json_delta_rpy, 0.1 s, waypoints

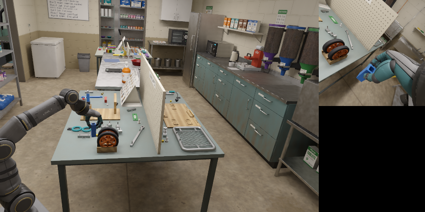R 435 -4 281, 8 16 -98, 91 -42 0, 17, tips 13 23 104, 18 53 105, 3 52 106. Base. Camera -169 -857 831, 74 56 -38, 63 -78 8

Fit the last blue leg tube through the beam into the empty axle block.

{"arm": {"position": {"x": 1.0, "y": -0.6, "z": -0.2}, "rotation": {"roll": -0.2, "pitch": -0.2, "yaw": 0.6}, "grip": 0.03, "thumb": {"thumb_x": 0.9, "thumb_y": 12.8, "thumb_z": -3.2}, "index": {"index_x": -0.9, "index_y": -7.2, "index_z": -2.0}, "middle": {"middle_x": 0.5, "middle_y": -5.3, "middle_z": -1.9}}, "base": {"forward": -45.9, "left": 61.1, "turn_left": -1.8}}
